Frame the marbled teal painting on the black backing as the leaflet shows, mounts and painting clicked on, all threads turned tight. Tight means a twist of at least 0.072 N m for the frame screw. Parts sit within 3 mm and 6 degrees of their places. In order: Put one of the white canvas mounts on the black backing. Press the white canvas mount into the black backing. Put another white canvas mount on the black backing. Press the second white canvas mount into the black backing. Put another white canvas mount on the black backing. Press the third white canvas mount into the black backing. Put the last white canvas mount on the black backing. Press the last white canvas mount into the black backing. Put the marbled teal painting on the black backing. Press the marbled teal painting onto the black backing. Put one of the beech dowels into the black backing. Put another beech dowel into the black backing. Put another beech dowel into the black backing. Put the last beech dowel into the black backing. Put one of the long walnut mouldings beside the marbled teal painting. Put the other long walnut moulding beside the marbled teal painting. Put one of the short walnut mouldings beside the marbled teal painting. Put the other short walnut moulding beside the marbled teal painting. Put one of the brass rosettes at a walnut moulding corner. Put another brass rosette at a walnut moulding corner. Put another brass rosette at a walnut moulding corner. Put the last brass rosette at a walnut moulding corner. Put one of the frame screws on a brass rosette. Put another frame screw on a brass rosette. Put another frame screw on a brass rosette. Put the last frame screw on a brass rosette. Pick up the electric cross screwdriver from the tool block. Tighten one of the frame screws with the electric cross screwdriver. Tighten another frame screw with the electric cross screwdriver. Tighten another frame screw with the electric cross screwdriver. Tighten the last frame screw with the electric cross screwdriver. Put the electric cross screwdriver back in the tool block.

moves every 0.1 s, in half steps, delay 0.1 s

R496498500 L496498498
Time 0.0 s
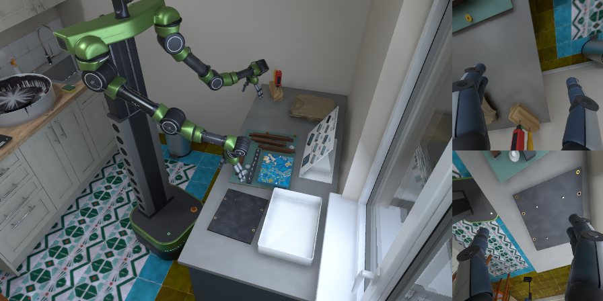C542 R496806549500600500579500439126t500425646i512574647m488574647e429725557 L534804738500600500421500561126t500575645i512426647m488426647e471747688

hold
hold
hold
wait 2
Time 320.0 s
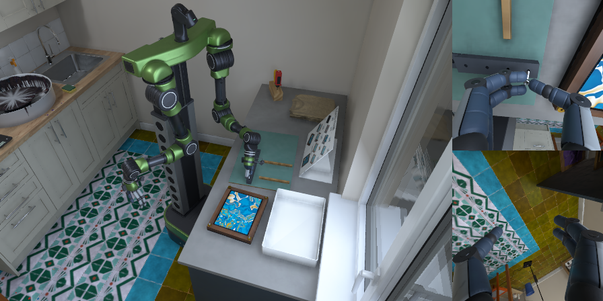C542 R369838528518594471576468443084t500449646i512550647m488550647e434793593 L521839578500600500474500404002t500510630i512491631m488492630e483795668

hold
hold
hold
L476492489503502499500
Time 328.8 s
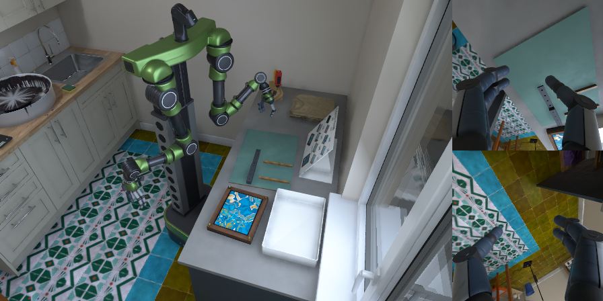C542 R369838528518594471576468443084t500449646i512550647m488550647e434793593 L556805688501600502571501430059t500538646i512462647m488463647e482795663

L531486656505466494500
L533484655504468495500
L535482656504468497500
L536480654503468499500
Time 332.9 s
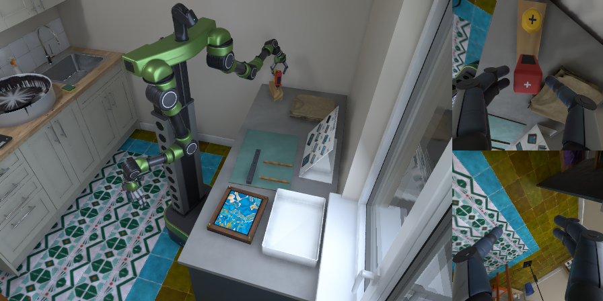C542 R369837529518594471576468443084t500449646i512550647m488550647e434793593 L588805804500600500599500511059t500538646i512463647m488463647e525757730

L498538499
L498522499
hold
hold
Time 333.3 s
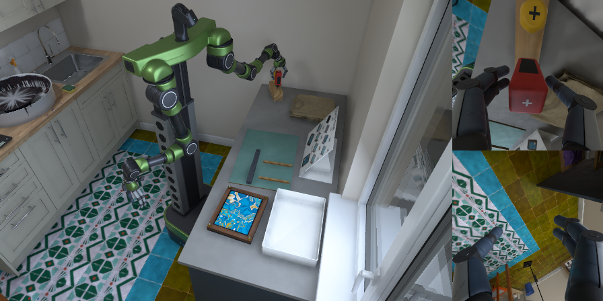C542 R369837529518594471576468443084t500449646i512550647m488550647e434793593 L588811805500600500599500511059t500538646i512463647m488463647e525757729

hold
hold
Lt500495500i500505500m500505500
hold
Lt500495500i500505500m500505500
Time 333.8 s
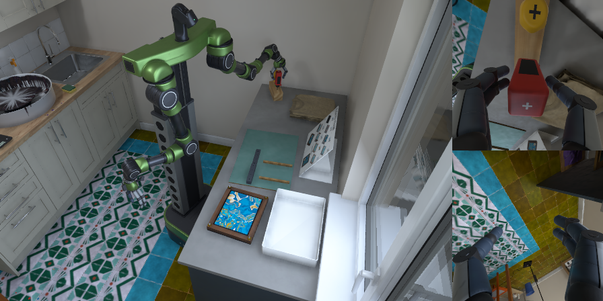C542 R369837529518594471576468443084t500449646i512550647m488550647e434793593 L588812805500600500599500511055t500536646i512464647m488465647e525757729

Lt500495500i500505500m500506500
Lt500495500i500506500m500506500
Lt500495500i500506500m500506500
Lt500495500i500506500m500506500
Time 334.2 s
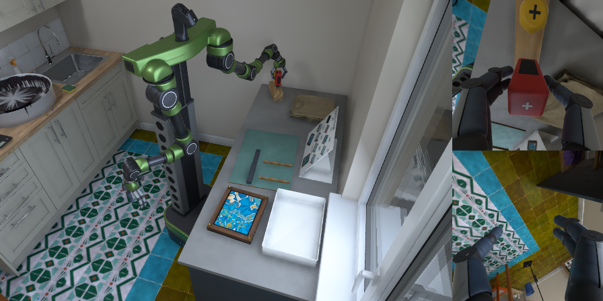C542 R369837529518594471576468443084t500449646i512550647m488550647e434793593 L588812805500600500599500511044t500531646i512469647m488470647e525757729

Lt500495500i500506500m500501500
Lt500494498i500505498m500505498
Lt500482494i500514496m500515496
Lt500471488i500523492m500524492
Lt500469486i500525491m500526491
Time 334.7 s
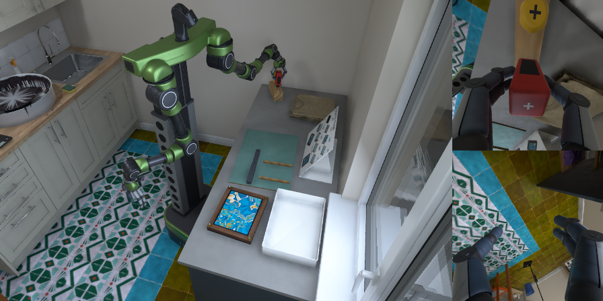C542 R369837529518594470576468443084t500449646i512550647m488550647e434793593 L588812805500600500599500511037t500527645i512473647m488473647e525757729

L499486497i500526490m500526490
L499464497
L499440497m500527490
L498422499i500526491
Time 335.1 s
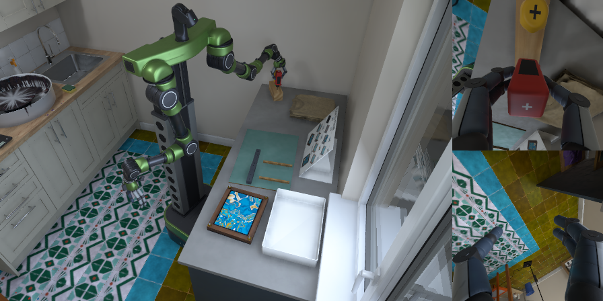C542 R369837529518594470576468443084t500449646i512550647m488550647e434793593 L588811804500600500599500511035t500526644i512473647m488473647e525757729

L498412499
L498410499
L498424499
L497450496
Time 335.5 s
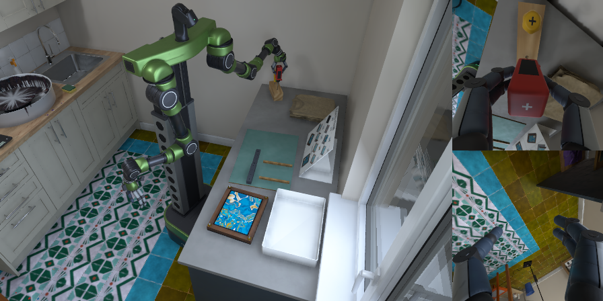C542 R369837529518594470576468443084t500449646i512550647m488550647e434793593 L588797805500600500599500511035t500526644i512473647m488473647e525756730

L497474496
hold
hold
hold
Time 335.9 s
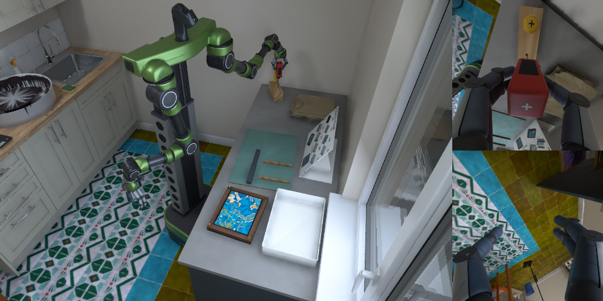C542 R369837529518594470576468443084t500449646i512550647m488550647e434793593 L588793804500600500599500511035t500526644i512473647m488473647e526755731

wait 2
L495486469500514500500
L490478436500528500500
L487476397500538500500
L483482371500540500500
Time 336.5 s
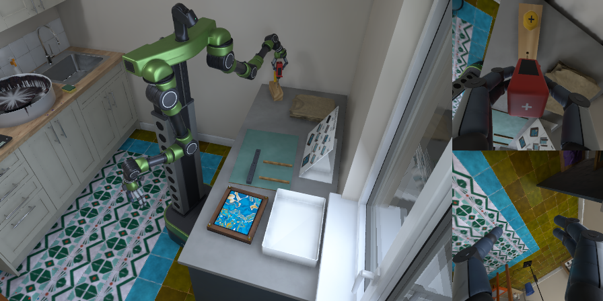C542 R369837529518594470576468443084t500449646i512550647m488550647e434793593 L588792799500600500600500503035t500526644i512473647m488473647e525760727

L482490355499536502500
L482496346499532502500
L480500345497530501500
L481502343497528501500
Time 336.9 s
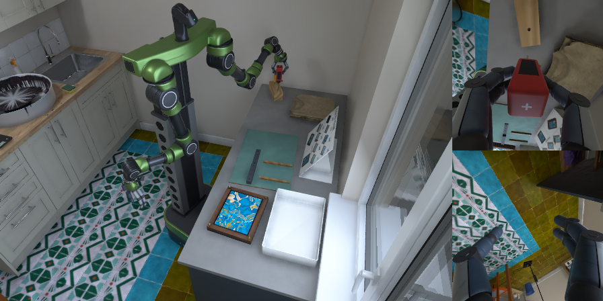C542 R369837529518594471576468443084t500449646i512550647m488550647e434793593 L586790778500600501599500484035t500526644i512473647m488473647e521772715

L478504344497526501500
L478506344497526501500
L478508344499524502500
L478508344499524502500
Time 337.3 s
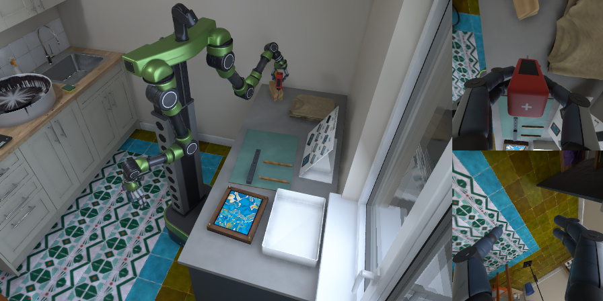C542 R369837529518594471576468443084t500449646i512550647m488550647e434793593 L583791754500600500595500470035t500526644i512473647m488473647e517782702

L478508344498524499500
L476508345498524499500
L476510345498524499500
L476510345497524501500
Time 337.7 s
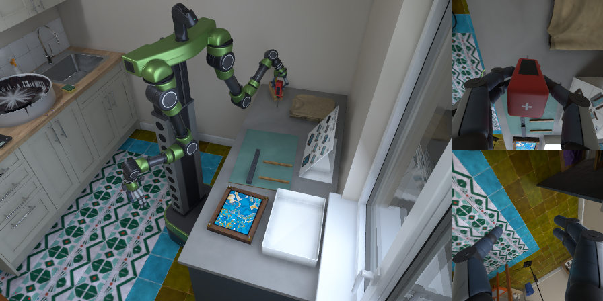C542 R369837529518594471576468443084t500449646i512550647m488550647e434793593 L579793730500600501591500458035t500526644i512473647m488473647e511789689

L475510347499526502500
L473510346499526502500
L470510347499526502500
L469510346497526501500
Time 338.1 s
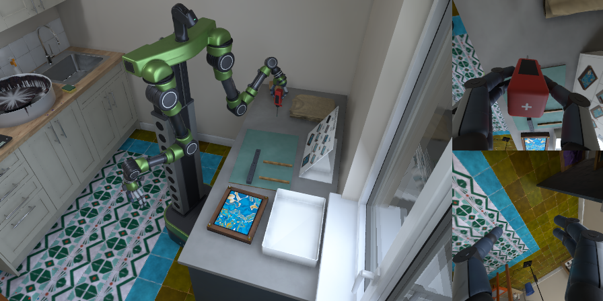C542 R369837529518594471576468443084t500449646i512550647m488550647e434793593 L576795706500600501584501446035t500526644i512473647m488473647e503793677

L469508346498528499500
L466508347498528499500
L463508348498530499500
L461508349497532501500
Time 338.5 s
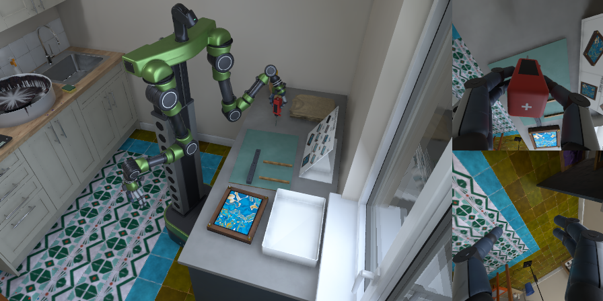C542 R369838528518594471576468443084t500449646i512550647m488550647e434793593 L571797683500600501575501434035t500526644i512473647m488473647e494795669

L456506349497534501500
L453506352497534501500
L450504353498536499500
L445504355498536499500
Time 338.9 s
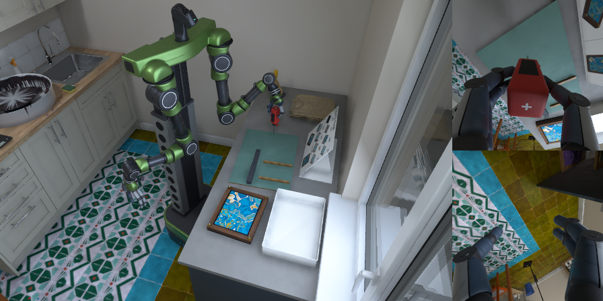C542 R369838528518594471576468443084t500449646i512550647m488550647e434793593 L565798660500600501563501422035t500526644i512473647m488473647e486795665

L440504355498536499500
L440502364497534501500
L454502401497526501500
L472500443
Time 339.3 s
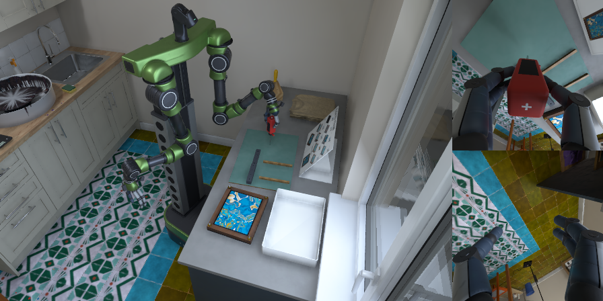C542 R369838528518594471576468443084t500449646i512550647m488550647e434793593 L556799638500600501547501412035t500526644i512473647m488473647e481795666

hold
hold
Lt500471488i500527490
hold
